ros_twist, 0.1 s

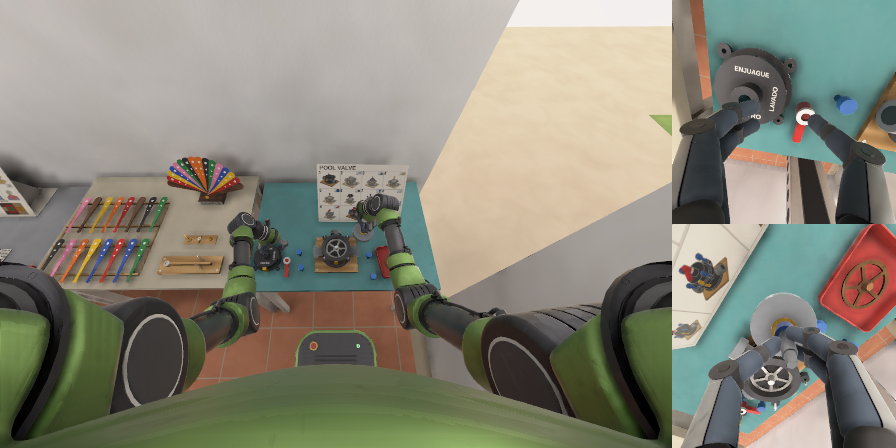R 592 -123 942, -2 -3 -100, -70 -71 4, 3, tips 0 -10 145, 12 10 146, -12 11 147. L 510 270 882, 0 3 -100, 11 -99 -3, 53, tips 0 36 145, 12 -34 146, -12 -34 146. Base. Head 0 60. Camera 101 0 1819, 50 0 -87, 0 -100 0

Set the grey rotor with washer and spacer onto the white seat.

right_twist: {linear: {x: -0.109, y: 0.212, z: 0.024}, angular: {x: 0.00, y: 0.00, z: 0.00}}
right_gripper: {position: 0.000}
right_thumb: {thumb_x: 0.000, thumb_y: 0.000, thumb_z: 0.000}
right_index: {index_x: 0.000, index_y: 0.000, index_z: 0.000}
right_middle: {middle_x: 0.000, middle_y: 0.000, middle_z: 0.000}
left_twist: {linear: {x: -0.005, y: 0.114, z: -0.017}, angular: {x: -0.09, y: -0.02, z: -0.18}}
left_gripper: {position: 0.053}
left_thumb: {thumb_x: 0.000, thumb_y: 0.000, thumb_z: 0.000}
left_index: {index_x: 0.000, index_y: 0.000, index_z: 0.000}
left_middle: {middle_x: 0.000, middle_y: 0.000, middle_z: 0.000}
cmd_vel: {linear: {x: 0.000, y: 0.000}, angular: {z: 0.00}}
head: {pan: 0.00, tilt: 0.00}
